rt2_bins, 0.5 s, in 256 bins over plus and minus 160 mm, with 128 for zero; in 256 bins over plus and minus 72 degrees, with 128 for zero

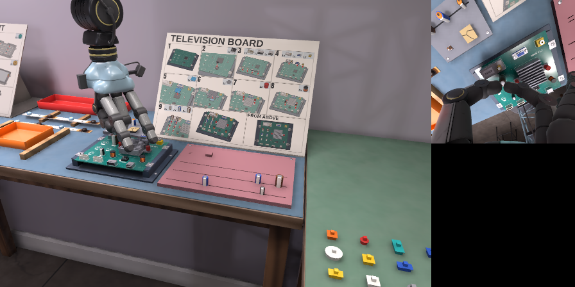R 660 -68 50, -2 -3 -100, -61 -79 4, 2, tips 0 -14 158, 30 125 157, 0 11 160, -30 124 157. Camera -27 -426 379, 89 14 -43, 16 -99 2

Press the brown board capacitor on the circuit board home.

0 128 128 125 130 126 128 255 128 129 127 128 127 130 128 126 128 128 126 129
